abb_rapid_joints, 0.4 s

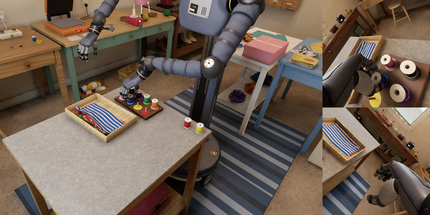R joints 56 84 -90 99 77 -15 5, 479 -440 952, 8 3 -100, 95 28 9, 52, tips 15 13 124, 21 80 125, 3 80 126, -13 80 122, -27 83 109. L joints 45 5 -91 81 13 -57 60, 449 -130 839, 0 0 -100, -84 54 0, 26, tips 14 -24 124, 21 -65 126, 3 -66 125, -13 -59 122, -27 -62 109. Torso joints 833. Base. Camera 1101 669 1525, -61 -53 -59, -69 72 7
T_ROB_R: MoveAbsJ [56.0,83.8,-90.3,99.0,76.6,-15.0,4.5], vmax, fine, tool0;
T_ROB_R: g_MoveTo 52.2;
T_ROB_R: Set_thumb [15.1,12.9,124.3];
T_ROB_R: Set_index [21.3,80.2,125.4];
T_ROB_R: Set_middle [3.5,80.0,125.6];
T_ROB_R: Set_ring [-12.6,80.4,121.8];
T_ROB_R: Set_little [-27.2,82.8,109.0];
T_ROB_L: MoveAbsJ [44.8,5.2,-90.8,80.7,13.4,-56.6,60.1], vmax, fine, tool0;
T_ROB_L: g_MoveTo 25.8;
T_ROB_L: Set_thumb [14.2,-24.5,124.4];
T_ROB_L: Set_index [20.7,-64.8,125.6];
T_ROB_L: Set_middle [3.5,-65.8,124.9];
T_ROB_L: Set_ring [-12.8,-59.3,122.0];
T_ROB_L: Set_little [-27.1,-62.1,109.3];
Set_torso [833.4];
Set_base [0.0,0.0,0.0];

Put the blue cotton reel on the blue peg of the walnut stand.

T_ROB_R: g_MoveTo 51.8;
T_ROB_R: Set_thumb [15.2,13.0,124.3];
T_ROB_R: Set_index [21.2,79.8,125.4];
T_ROB_R: Set_ring [-12.5,80.1,121.7];
T_ROB_R: Set_little [-27.2,82.9,109.0];
T_ROB_L: MoveAbsJ [44.8,5.2,-90.8,80.6,13.3,-56.5,60.2], vmax, fine, tool0;
T_ROB_L: g_MoveTo 31.0;
T_ROB_L: Set_thumb [14.1,-21.3,124.4];
T_ROB_L: Set_index [20.9,-68.1,125.7];
T_ROB_L: Set_middle [3.7,-68.9,124.9];
T_ROB_L: Set_ring [-12.8,-62.8,122.0];
T_ROB_L: Set_little [-27.1,-65.7,109.3];
